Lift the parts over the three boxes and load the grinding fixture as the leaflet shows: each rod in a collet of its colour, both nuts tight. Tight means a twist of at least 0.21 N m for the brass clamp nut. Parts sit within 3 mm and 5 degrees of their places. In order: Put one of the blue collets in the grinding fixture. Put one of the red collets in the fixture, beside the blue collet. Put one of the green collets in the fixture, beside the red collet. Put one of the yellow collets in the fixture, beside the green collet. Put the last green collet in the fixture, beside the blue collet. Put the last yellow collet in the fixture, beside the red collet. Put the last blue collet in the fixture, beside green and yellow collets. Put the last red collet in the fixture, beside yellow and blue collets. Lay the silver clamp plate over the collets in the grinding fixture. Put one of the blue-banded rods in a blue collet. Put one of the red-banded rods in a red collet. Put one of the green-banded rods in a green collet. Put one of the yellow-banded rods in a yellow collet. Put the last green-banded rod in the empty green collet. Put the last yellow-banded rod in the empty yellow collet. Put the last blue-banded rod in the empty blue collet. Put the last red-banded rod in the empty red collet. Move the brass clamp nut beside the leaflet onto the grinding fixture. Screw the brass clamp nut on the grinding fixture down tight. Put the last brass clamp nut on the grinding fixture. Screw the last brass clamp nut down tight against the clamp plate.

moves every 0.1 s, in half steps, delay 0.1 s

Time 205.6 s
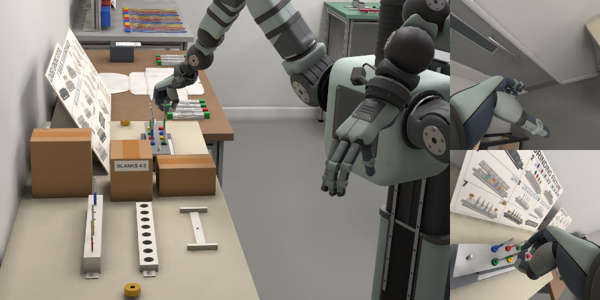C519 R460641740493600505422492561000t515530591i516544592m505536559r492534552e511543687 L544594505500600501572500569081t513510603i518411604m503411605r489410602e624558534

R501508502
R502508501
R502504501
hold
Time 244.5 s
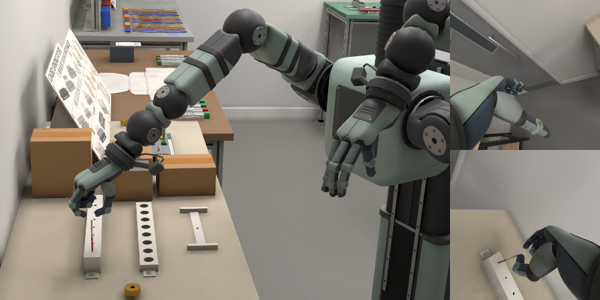C519 R436648582489599494412487454007t514525590i515553591m505536562r492534555e509566637 L544594505500600501572500569081t513510603i518411604m503411605r489410602e624558534

hold
hold
R501512504
R501526502
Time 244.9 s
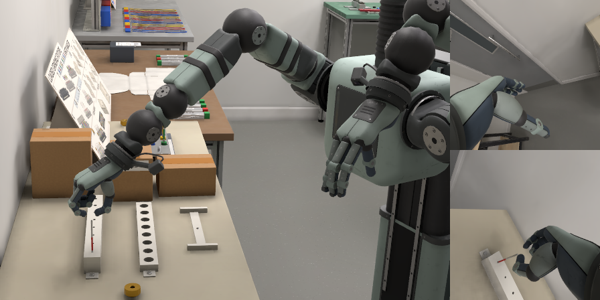C519 R436648582489599493412487454007t514525590i515553591m505536562r492534555e509566637 L544594505500600501572500569081t513510603i518411604m503411605r489410602e624558534

R501530502
R501524502
R501512504
hold
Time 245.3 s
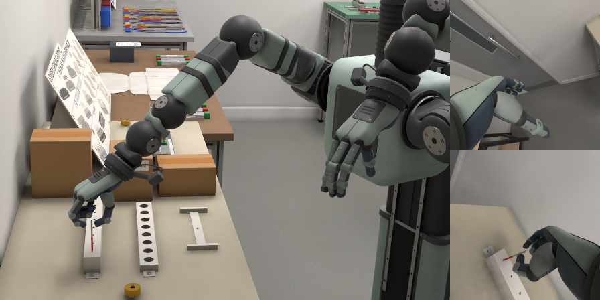C519 R436654582489599494412487454007t514525590i515553591m505536562r492534555e508570636 L544594505500600501572500569081t513510603i518411604m503411605r489410602e624558534

hold
hold
Rt500501500i500499500
Rt500505500i500496500
hold
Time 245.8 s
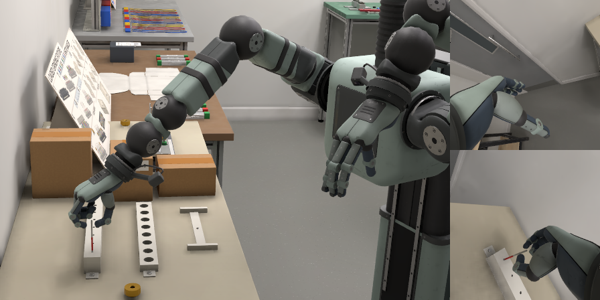C519 R436654582489599493412487454007t514525590i515553591m505536562r492534555e508570636 L544594505500600501572500569081t513510603i518411604m503411605r489410602e624558534

Ri500495500
Ri500495500
Rt500502500i500495500
Rt500502500i500495500
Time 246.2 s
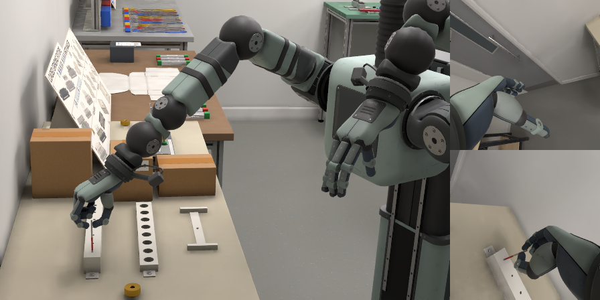C519 R436654582489599493412487454000t514530590i515548592m505536562r492534555e508570636 L544594505500600501572500569081t513510603i518411604m503411605r489410602e624558534

Rt501503500i501495500
Rt500504500
Rt500500499i500499499
Rt500500499i500499498m500500499r500500499
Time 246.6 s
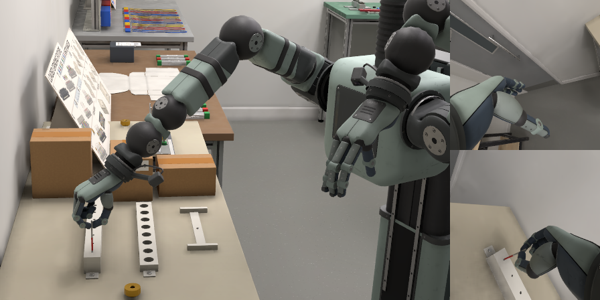C519 R436654582489599493412487454000t514532591i516544593m505536562r492534555e508570636 L544594505500600501572500569081t513510603i518411604m503411605r489410602e624558534

Rm500500498r500500498
Rt501502499i501497499
Ri500498500m500500498
Rr500500499
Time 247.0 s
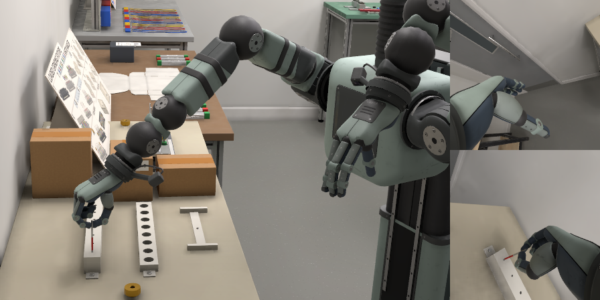C519 R436654582489599493412487454000t514531590i516544592m505536560r492534553e508570636 L544594505500600501572500569081t513510603i518411604m503411605r489410602e624558534

hold
Rt500501500i500500499m500500501
Rt500499500r500500501
Ri500501500
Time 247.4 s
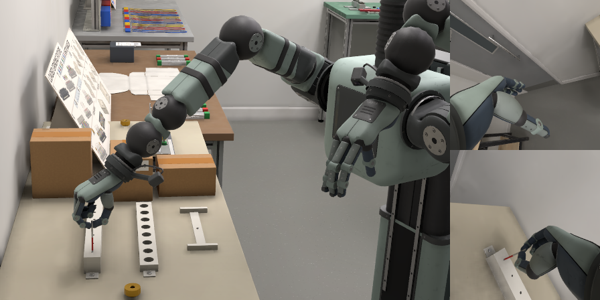C519 R436654582489599494412487454000t515531590i516544592m505536560r492534553e508570636 L544594505500600501572500569081t513510603i518411604m503411605r489410602e624558534

Rt500498500i500501500
Ri500502500
Rt500497500i500503500
Rt500494500i499508500
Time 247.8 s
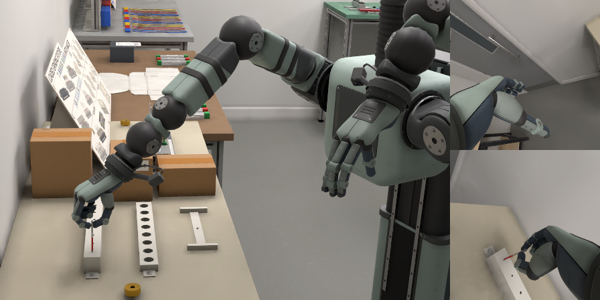C519 R436654582489599494412487454000t515529590i516546592m505536560r492534554e508570636 L544594505500600501572500569081t513510603i518411604m503411605r489410602e624558534

Rt500496500m500500501r500500501
Rt500498500m500500502
Rr500500501
hold
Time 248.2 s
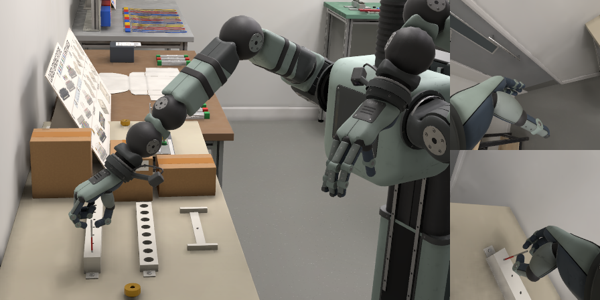C519 R436654582489599493412487454007t514525590i515553592m505536562r492534555e508570636 L544594505500600501572500569081t513510603i518411604m503411605r489410602e624558534

hold
hold
R502498506
Rr500500501
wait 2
Rt500504500i500496500
Ri500495500
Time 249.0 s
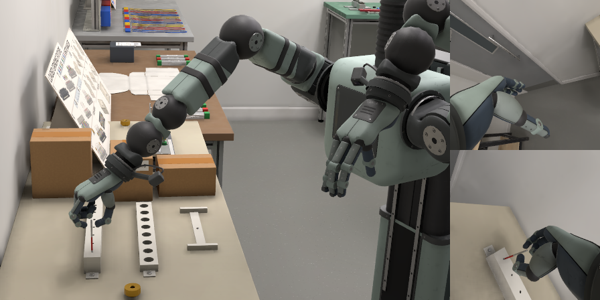C519 R436654583489599493412487454007t514525590i515553592m505536562r492534556e508570636 L544594505500600501572500569081t513510603i518411604m503411605r489410602e624558534

Rt500504500i500495500
Rt500503500i501495500
Ri501495500
Rt500502500i501495500
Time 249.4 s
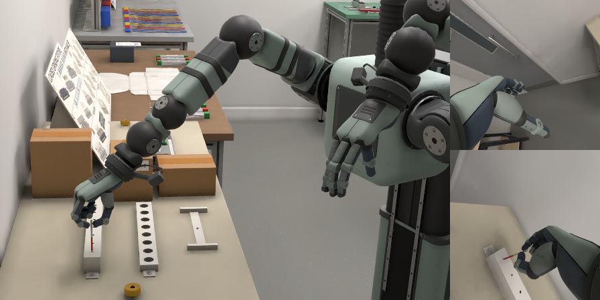C519 R436654583489599493412487454000t515530590i516547592m505536562r492534556e508570636 L544594505500600501572500569081t513510603i518411604m503411605r489410602e624558534

Rt500503500i500496499
Rt500504500
Rt500501499m500500499r500500499
Rm500500498r500500498
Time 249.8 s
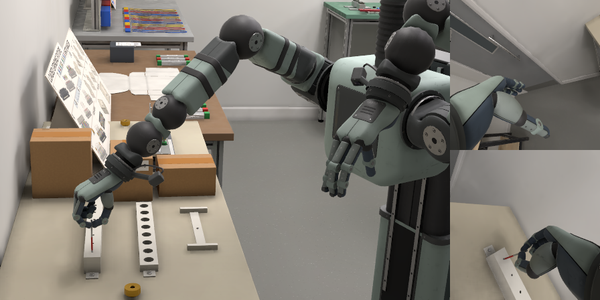C519 R436654583489599493412487454000t514532591i516544592m505536562r492534556e508570636 L544594505500600501572500569081t513510603i518411604m503411605r489410602e624558534

hold
Rm500500498r500500498
hold
hold
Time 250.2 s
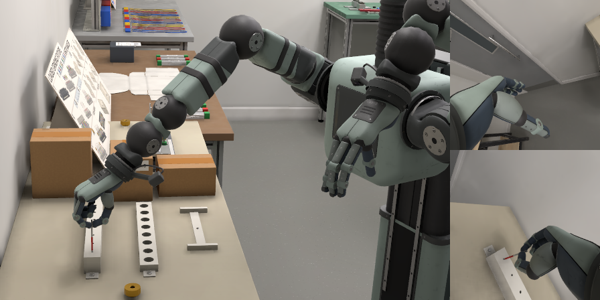C519 R436654583489599494412487454000t514531590i516544592m505536560r492534554e508570636 L544594505500600501572500569081t513510603i518411604m503411605r489410602e624558534

R500476500
R499452498
R501436502
R503432512
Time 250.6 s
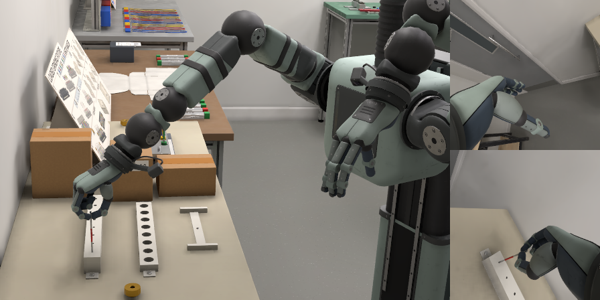C519 R436648582488599493412487454000t514531590i516544592m505536559r492534553e509567637 L544594505500600501572500569081t513510603i518411604m503411605r489410602e624558534

R506440542500506500500
R509454574500512500500
R511462595500516500500
R511466605500516500500
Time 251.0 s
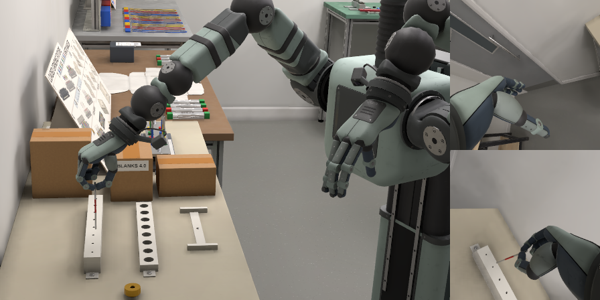C519 R437637593488599494410486459000t514531590i516544592m505536559r492534553e513557642 L544594505500600501572500569081t513510603i518411604m503411605r489410602e624558534

R511466609500518500500
R513468609500518500500
R512468607502516499500
R512468607502516499500
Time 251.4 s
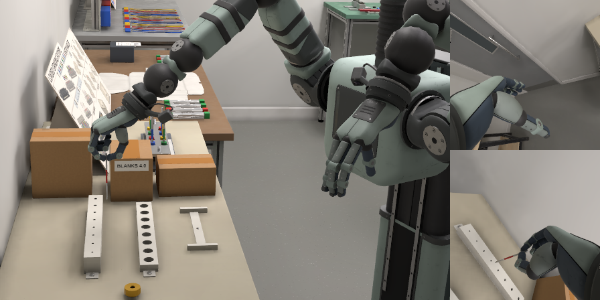C519 R439630615487599496405486472000t514531590i516544592m505536559r492534553e518545653 L544594505500600501572500569081t513510603i518411604m503411605r489410602e624558534

R510466607500516500500
R512466607500518500500
R513468609499518498500
R513468609501516498500
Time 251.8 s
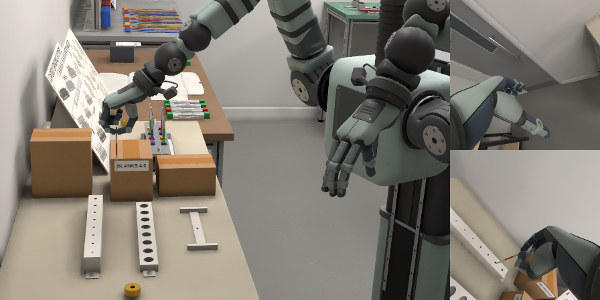C519 R442623638486599497402486484000t514531590i516544592m505536559r492534553e524537665 L544594505500600501572500569081t513510603i518411604m503411605r489410602e624558534

R511472609502516499500
R511474609500516500500
R511480609500516500500e525488545
R511486611500518500500e525492516
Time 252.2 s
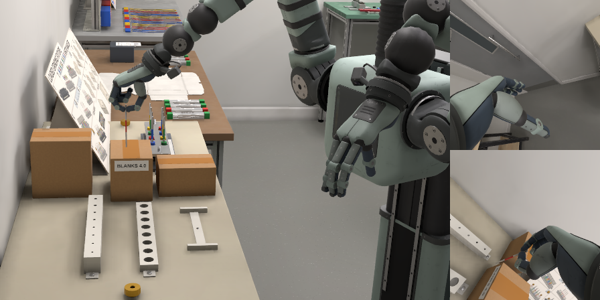C519 R444617661487599499401486495000t514531590i516544592m505536559r492534553e530533677 L544594505500600501572500569081t513510603i518411604m503411605r489410602e624558534

R513492611500520500500e520494490
R514494613502520499500e511496488
R513498611502518499500e502500499
R512500613500518500500e495502504
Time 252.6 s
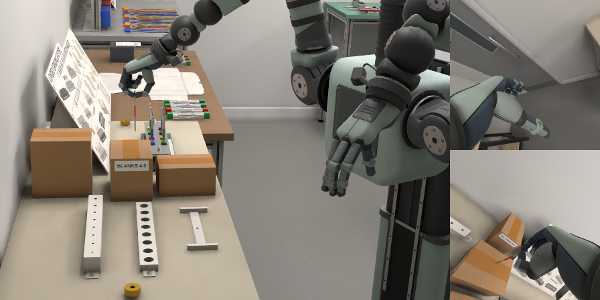C519 R447616685487599501401487509000t514531590i516544592m505536559r492534553e535531679 L544594505500600501572500569081t513510603i518411604m503411605r489410602e624558534

R512500613500518500500e484506496
R512500613501518502500e474508489
R511498611501518502500e464512492
R511498611500518500500e456516498
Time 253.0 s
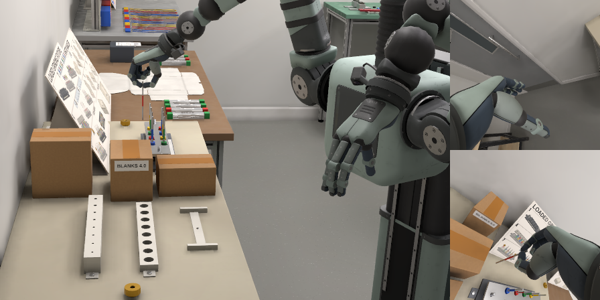C519 R449616706487599502403486521000t514531590i516544592m505536559r492534553e532532679 L544594505500600501572500569081t513510603i518411604m503411605r489410602e624558534

R513500611502518499500e451520504
R514500613502518499500e445524512
R514498615500518500500e450522529
R513500611501518502500e464518548
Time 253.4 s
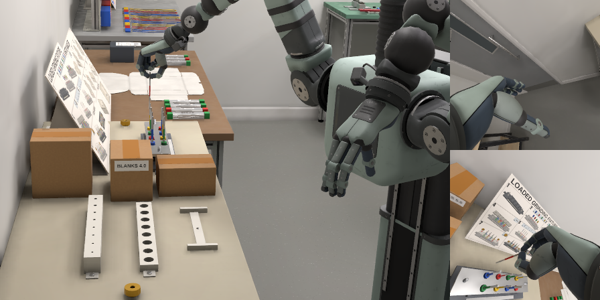C519 R451616732487599505407486535000t514531590i516544592m505536559r492534553e522536680 L544594505500600501572500569081t513510603i518411604m503411605r489410602e624558534

R514500613501518502500e464522550
R514500613500518500500e470524554
R511500605500520500500e479522556
R511504595501522502500
